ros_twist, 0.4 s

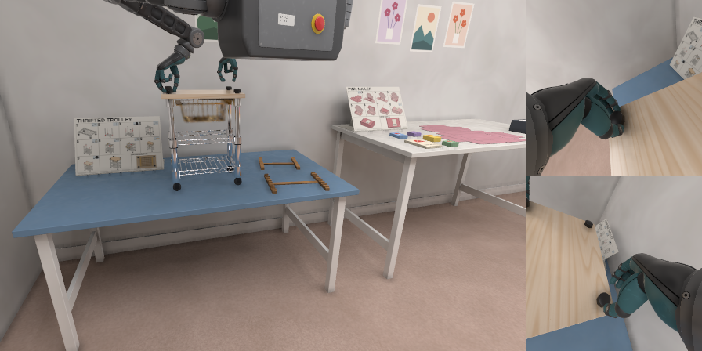R 597 -138 476, 0 -1 -100, 79 61 -1, 41, tips 15 19 124, 24 75 125, 6 75 125, -10 40 66. L 496 178 442, 0 -1 -100, -8 -100 1, 25, tips 16 -26 125, 24 -66 126, 6 -66 126, -10 -40 66. Base. Camera -744 534 529, 78 -52 -34, -54 -84 2

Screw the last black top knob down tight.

right_twist: {linear: {x: 0.000, y: 0.000, z: 0.000}, angular: {x: 0.00, y: 0.00, z: 0.00}}
right_gripper: {position: 0.041}
right_thumb: {thumb_x: 0.000, thumb_y: 0.000, thumb_z: 0.000}
right_index: {index_x: 0.000, index_y: 0.000, index_z: 0.000}
right_middle: {middle_x: 0.000, middle_y: 0.000, middle_z: 0.000}
right_ring: {ring_x: 0.000, ring_y: 0.000, ring_z: 0.000}
left_twist: {linear: {x: 0.004, y: 0.001, z: 0.000}, angular: {x: 0.01, y: -0.02, z: -2.04}}
left_gripper: {position: 0.008}
left_thumb: {thumb_x: 0.001, thumb_y: -0.029, thumb_z: -0.007}
left_index: {index_x: -0.001, index_y: 0.013, index_z: -0.003}
left_middle: {middle_x: -0.002, middle_y: 0.011, middle_z: -0.005}
left_ring: {ring_x: 0.000, ring_y: 0.000, ring_z: -0.012}
cmd_vel: {linear: {x: 0.000, y: 0.000}, angular: {z: 0.000}}
